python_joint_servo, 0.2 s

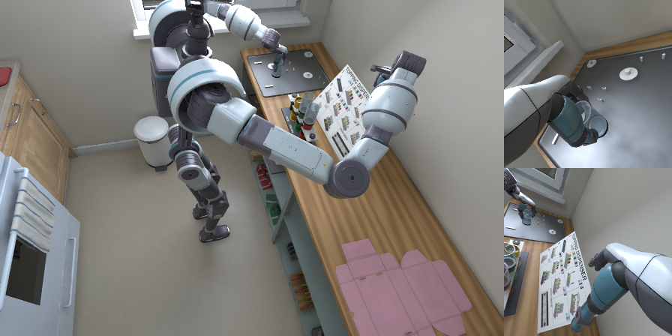R joints 80 48 -53 97 83 -77 -7, 724 -194 1229, 1 -1 -100, 64 77 0, 119, tips 21 -14 152, 30 130 154, 6 130 155. L joints 64 73 -79 114 33 -74 94, 597 458 928, 0 0 -100, -76 -65 0, 50, tips 21 -22 153, 30 -92 154, 5 -91 154. Torso joints 561. Base. Camera -134 -870 2012, 24 51 -83, 94 -34 7
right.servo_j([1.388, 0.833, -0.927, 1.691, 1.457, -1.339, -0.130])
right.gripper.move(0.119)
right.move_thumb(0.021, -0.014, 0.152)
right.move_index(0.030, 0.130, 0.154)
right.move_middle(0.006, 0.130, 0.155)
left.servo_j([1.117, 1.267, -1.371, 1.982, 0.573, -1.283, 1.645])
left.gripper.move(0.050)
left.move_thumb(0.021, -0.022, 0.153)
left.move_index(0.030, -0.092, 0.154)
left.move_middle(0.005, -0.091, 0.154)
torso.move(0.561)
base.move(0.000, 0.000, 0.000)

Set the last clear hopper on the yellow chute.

right.servo_j([1.387, 0.834, -0.926, 1.690, 1.458, -1.339, -0.132])
left.servo_j([1.136, 1.268, -1.351, 2.030, 0.594, -1.321, 1.617])
left.gripper.move(0.035)
left.move_thumb(0.022, -0.036, 0.151)
left.move_index(0.029, -0.081, 0.154)
left.move_middle(0.006, -0.085, 0.153)
